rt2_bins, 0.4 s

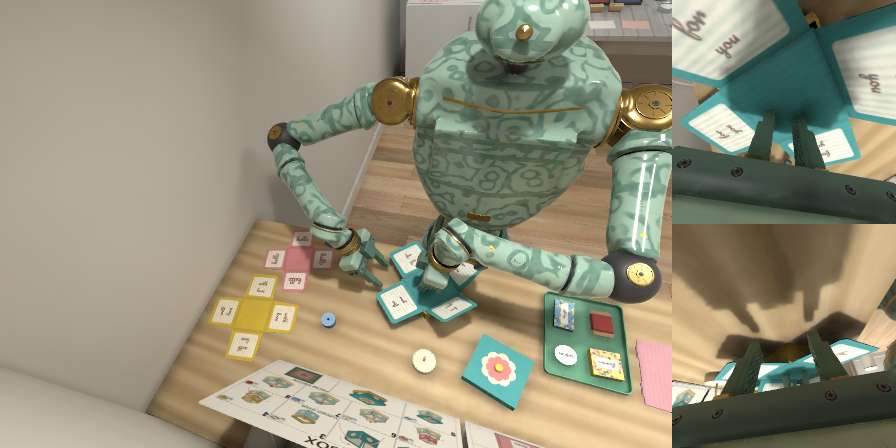R 364 -214 35, 2 59 -81, -100 2 -1, 54. L 367 -102 47, 0 -28 -96, 100 -1 1, 22. Base. Camera 804 -59 859, -54 -31 -78, -33 93 -14

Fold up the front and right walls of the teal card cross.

0 128 142 129 127 128 127 131 128 128 128 128 128 128 204 128 128 128
